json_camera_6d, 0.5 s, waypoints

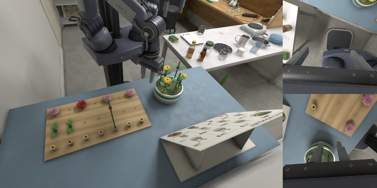R 28 -74 631, -6 64 76, -81 -48 35, 35. L 176 -455 763, -6 64 77, -81 42 -41, 110. Camera 632, 6 -64 -76
{"right": {"position": [0.028, -0.074, 0.631], "rotation": [-0.589, 0.595, -0.546, -0.806, -0.479, 0.347], "gripper": 0.035}, "left": {"position": [0.176, -0.455, 0.763], "rotation": [0.587, 0.643, -0.492, -0.808, 0.420, -0.414], "gripper": 0.110}}

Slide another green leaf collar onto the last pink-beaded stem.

{"right": {"position": [-0.149, 0.017, 0.621], "rotation": [-0.147, 0.752, -0.642, -0.987, -0.149, 0.053], "gripper": 0.035}, "left": {"position": [0.175, -0.456, 0.763], "rotation": [0.587, 0.642, -0.494, -0.808, 0.421, -0.413], "gripper": 0.110}}
